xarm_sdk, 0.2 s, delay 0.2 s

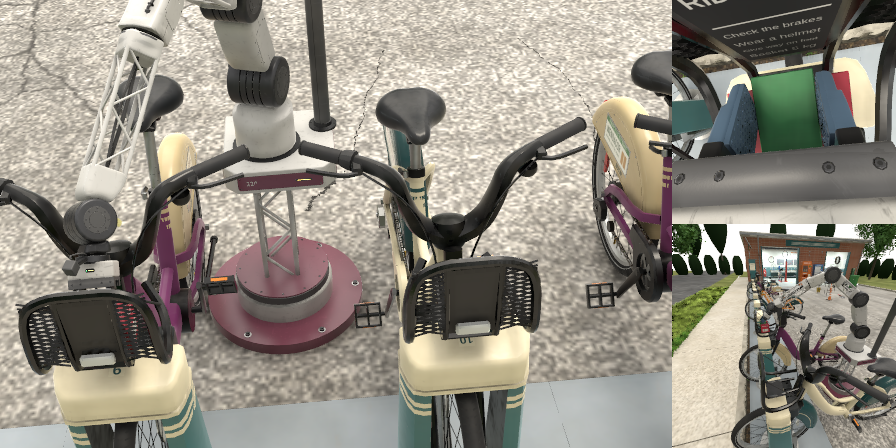R 1013 -329 976, 67 0 -74, 0 -100 0, 50. Camera 2348 152 2256, -77 2 -63, 6 100 -5
arm.set_servo_cartesian([1012.9, -328.8, 976.4, -179.9, -41.9, -0.3])
arm.set_gripper_position(450)

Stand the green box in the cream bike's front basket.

arm.set_servo_cartesian([1012.9, -328.7, 1022.8, -180.0, -41.9, -0.2])
arm.set_gripper_position(396)
